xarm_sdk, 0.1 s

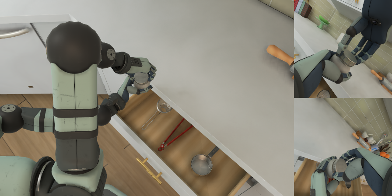R 463 -317 1035, 3 0 -100, 34 -94 1, 40, tips 11 11 104, 20 62 105, 4 65 105, -10 60 102. L 463 -339 996, 17 -98 -4, -99 -17 0, 26, tips 10 -19 103, 18 -64 104, 3 -52 104, -10 -58 102. Camera -26 -405 1758, 49 8 -87, 3 -100 -8
right.set_servo_cartesian([462.8, -316.9, 1035.1, 179.6, -1.4, 19.9])
right.set_gripper_position(426)
right.move_thumb(11.1, 10.8, 104.3)
right.move_index(19.8, 62.4, 105.0)
right.move_middle(4.5, 65.2, 104.9)
right.move_ring(-10.1, 59.7, 102.4)
left.set_servo_cartesian([463.3, -339.4, 995.8, 174.6, -87.6, -74.8])
left.set_gripper_position(275)
left.move_thumb(10.4, -19.0, 102.7)
left.move_index(18.1, -63.7, 104.0)
left.move_middle(3.3, -51.8, 104.4)
left.move_ring(-10.3, -58.4, 102.2)

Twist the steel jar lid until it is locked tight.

right.set_servo_cartesian([459.8, -319.1, 1035.0, 179.5, -0.9, 19.2])
right.set_gripper_position(273)
right.move_thumb(16.1, 43.8, 95.3)
right.move_index(17.5, 44.6, 100.2)
right.move_middle(4.0, 54.3, 102.0)
right.move_ring(-9.8, 54.7, 101.4)
left.set_servo_cartesian([467.7, -336.2, 995.1, 166.7, -87.7, -66.2])
left.set_gripper_position(119)
left.move_thumb(16.4, -41.0, 96.9)
left.move_index(16.7, -50.0, 102.0)
left.move_middle(4.3, -49.3, 103.6)
